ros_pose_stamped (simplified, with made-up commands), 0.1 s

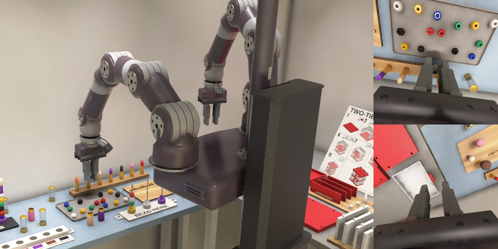R 386 -337 240, -1 0 -100, 41 91 0, 26. L 539 96 88, 0 0 -100, 15 99 0, 17. Base. Camera -883 1168 902, 64 -69 -33, -72 -69 5
right_pose: {position: {x: 0.3860, y: -0.3372, z: 0.2404}, orientation: {x: -0.210, y: -0.978, z: -0.001, w: 0.004}}
right_gripper: {position: 0.0257}
left_pose: {position: {x: 0.5386, y: 0.0957, z: 0.0883}, orientation: {x: 0.073, y: 0.997, z: -0.002, w: 0.001}}
left_gripper: {position: 0.0167}
base: {forward: 0.0000, left: 0.0000, turn_left: 0.000}

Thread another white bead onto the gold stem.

right_pose: {position: {x: 0.3858, y: -0.3372, z: 0.2406}, orientation: {x: -0.210, y: -0.978, z: -0.001, w: 0.003}}
left_pose: {position: {x: 0.5194, y: 0.0920, z: 0.1333}, orientation: {x: 0.069, y: 0.998, z: -0.002, w: 0.000}}
left_gripper: {position: 0.0108}
